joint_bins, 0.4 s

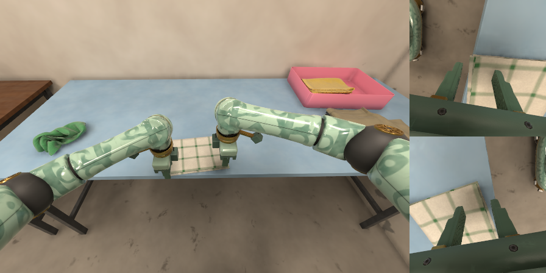R joints 82 19 -87 85 101 -103 7, 530 -70 73, 10 -1 -99, -99 -2 -10, 40. L joints 62 27 -67 92 91 -114 6, 509 130 31, 9 1 -100, 100 3 9, 46. Torso joints 308. Base. Head 0 45. Camera 159 0 546, 71 0 -71, 0 -100 0

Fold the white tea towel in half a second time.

128 128 128 128 128 128 128 92 148 117 132 98 157 115 137 71 128 128 128 128 128 128
